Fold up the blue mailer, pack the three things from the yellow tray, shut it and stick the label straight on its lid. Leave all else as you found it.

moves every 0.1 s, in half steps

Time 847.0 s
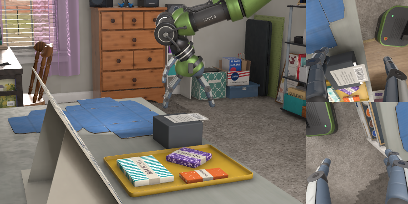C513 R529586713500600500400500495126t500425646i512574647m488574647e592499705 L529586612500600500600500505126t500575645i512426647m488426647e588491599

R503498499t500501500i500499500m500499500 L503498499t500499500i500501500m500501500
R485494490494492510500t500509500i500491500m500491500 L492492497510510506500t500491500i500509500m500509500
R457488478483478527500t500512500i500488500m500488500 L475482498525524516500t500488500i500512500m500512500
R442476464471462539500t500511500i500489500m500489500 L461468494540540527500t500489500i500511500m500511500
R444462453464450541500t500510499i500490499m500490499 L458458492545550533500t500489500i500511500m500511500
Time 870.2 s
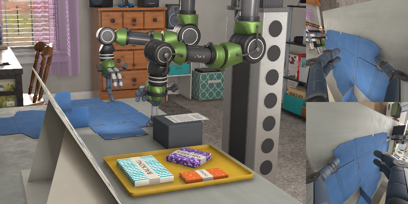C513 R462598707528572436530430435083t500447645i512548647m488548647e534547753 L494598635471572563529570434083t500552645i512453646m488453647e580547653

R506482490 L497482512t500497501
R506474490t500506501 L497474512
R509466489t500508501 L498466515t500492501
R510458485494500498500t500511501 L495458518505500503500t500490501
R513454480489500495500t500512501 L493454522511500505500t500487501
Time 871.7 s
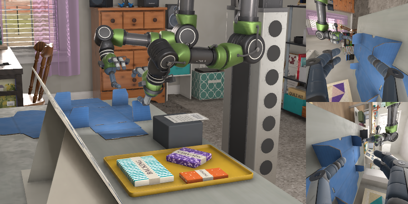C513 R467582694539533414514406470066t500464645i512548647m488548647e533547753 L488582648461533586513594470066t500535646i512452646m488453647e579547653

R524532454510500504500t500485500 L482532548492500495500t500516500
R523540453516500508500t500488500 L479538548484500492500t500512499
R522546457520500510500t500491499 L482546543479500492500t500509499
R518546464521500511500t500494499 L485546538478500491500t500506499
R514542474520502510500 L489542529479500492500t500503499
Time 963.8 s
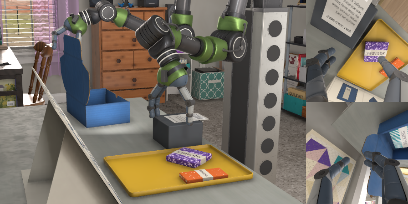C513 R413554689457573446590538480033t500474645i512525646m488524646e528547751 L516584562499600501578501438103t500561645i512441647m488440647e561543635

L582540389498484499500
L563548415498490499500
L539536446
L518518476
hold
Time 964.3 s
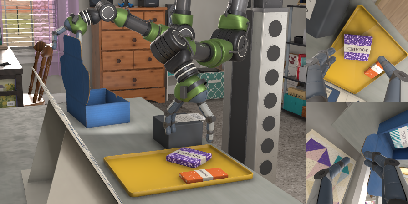C513 R413554689457573446590538480033t500474645i512525646m488524646e528547751 L525591548500600501582501443103t500561645i512441647m488440647e561542628

L502500501
hold
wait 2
L501498503
L500498504
hold
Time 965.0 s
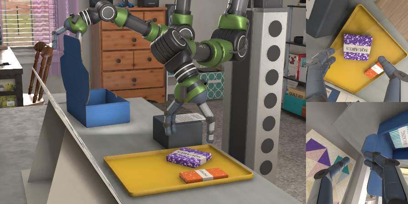C513 R413554689457573446590538480033t500474645i512525646m488524646e528547751 L525591548500600501582500442103t500561645i512441647m488440647e561542628

hold
hold
hold
L501534503
L500570504
L501586506
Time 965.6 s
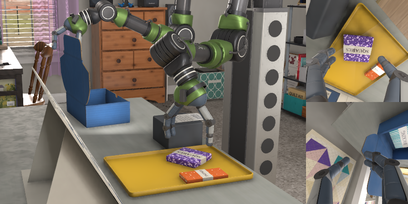C513 R413554689457573446590538480033t500474645i512525646m488524646e528547751 L525595548500600501582500442103t500561645i512441647m488440647e561542628

L500576504
L501554503
L501536503t500496500i500504500m500504500
Lt500488500i500512500m500512500
L501508503t500488500i500512500m500512500
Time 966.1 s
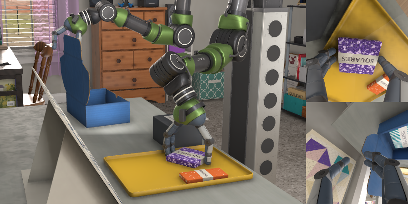C513 R413554689457573446590538480033t500474645i512525646m488524646e528547751 L525606549500600501582500442100t500559645i512442646m488442647e561542628

Lt500488500i500512500m500513500
Lt500498500i500501500m500513500
Lt500497501i500503501m500502501
Lt500493501i500505501m500503501
Lt500489501i500507501m500505501
L502504501t500489500i500508500m500506500
L502496501m500507500
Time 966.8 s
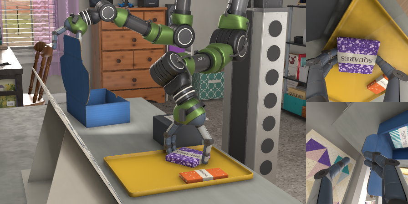C513 R413554690457573446590538480033t500474645i512525646m488524646e528547751 L525606549500600500582500442084t500550646i512449647m488449647e561542628

L502480501i500509500m500508500
L502434501i500509500m500508500
L501386503497496501500
L497356512491484504500
L489354529481470512500
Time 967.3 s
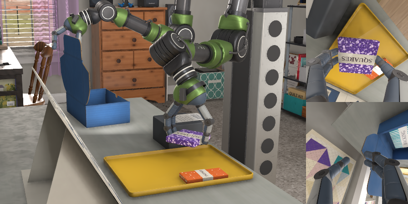C513 R413554689457573446590538480033t500474645i512525646m488524646e528547751 L525590549499600498584500446081t500550645i512451646m488451646e562542629

L471374557465464525500
L454402584452464538500
L443436606453462553500
L439462613461458563500
L442482608477452571500
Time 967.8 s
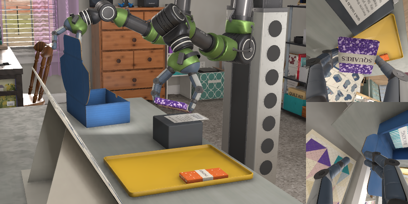C513 R413554690457573446590538480033t500474645i512525646m488524646e528547751 L514573565474591467594515468081t500549645i512451646m488451646e570546644

L444494597492448573500
L451500585506446573500
L456500574517444570500
L460500567527442566500
L464500560534442562500
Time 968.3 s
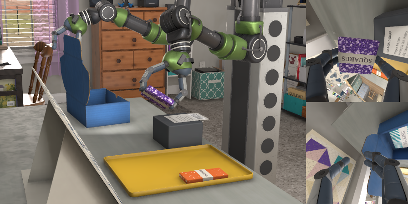C513 R413554690457573446590538480033t500474645i512525646m488524646e528547751 L504573581450574456581558506081t500549645i512452646m488451646e582547655

L467500557540440556500
L468500555545440552500
L467498552551440546500
L467498552556440542500
L468496551560440536500
